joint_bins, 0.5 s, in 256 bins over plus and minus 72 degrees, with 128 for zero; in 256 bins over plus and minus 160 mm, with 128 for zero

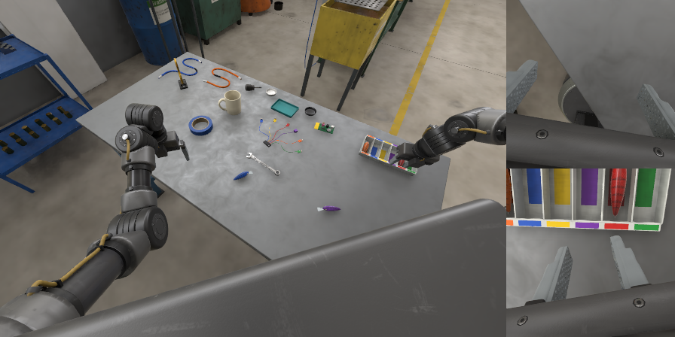R joints 80 81 -120 83 -38 -7 -56, 403 -688 73, 23 -15 -96, -51 -86 1, 43. L joints 37 -9 1 73 -22 -112 25, 612 162 117, 0 0 -100, 0 -100 0, 110. Torso joints 900. Base. Camera 118 -18 723, 53 -14 -84, -26 -97 0

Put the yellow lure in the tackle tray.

125 141 129 167 120 113 115 112 128 128 128 128 128 128 128 255 128 128 128 128
